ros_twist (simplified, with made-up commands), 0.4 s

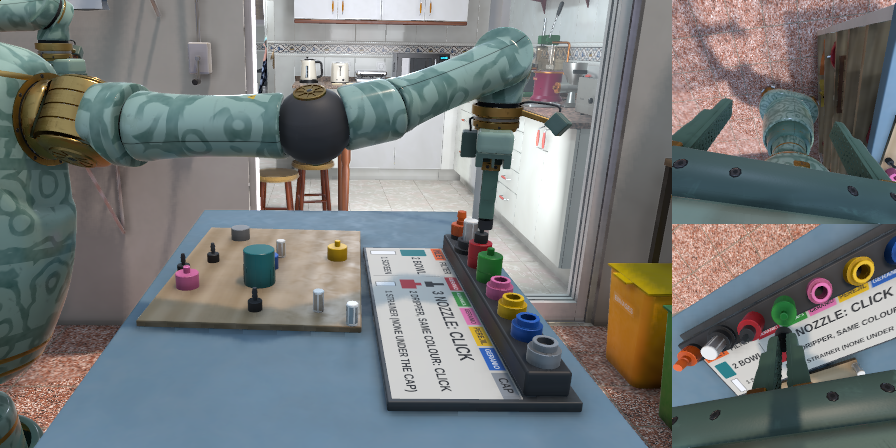R 315 -752 157, 2 2 -100, -100 -9 -2, 8. L 440 130 231, 0 0 -100, 0 -100 0, 110. Base. Camera -536 -800 384, 91 30 -30, 32 -95 1

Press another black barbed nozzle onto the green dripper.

right_twist: {linear: {x: -0.004, y: -0.023, z: -0.021}, angular: {x: 0.00, y: 0.00, z: 0.00}}
right_gripper: {position: 0.000}
left_twist: {linear: {x: 0.000, y: 0.000, z: 0.000}, angular: {x: 0.00, y: 0.00, z: 0.00}}
left_gripper: {position: 0.110}
cmd_vel: {linear: {x: 0.000, y: 0.000}, angular: {z: 0.000}}
